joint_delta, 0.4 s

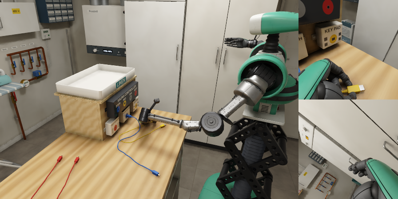R joints -38 30 83 132 -85 46 -110, 312 -506 1282, 85 53 -2, 53 -85 -2, 96, tips 15 -12 123, 21 106 124, 4 106 125, -13 107 122, -28 104 102. L joints 32 40 -20 64 96 -69 -21, 531 265 892, -25 -62 -74, -93 38 0, 2, tips 17 -35 122, 17 -60 123, 7 -43 70, -10 -40 62, -21 -40 56. Torso joints 327. Base. Camera 12 1207 1540, 46 -78 -43, -86 -51 1

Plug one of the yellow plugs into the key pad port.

L500501501502500500501499t500493499i499507499m500500496r500500496l500499497
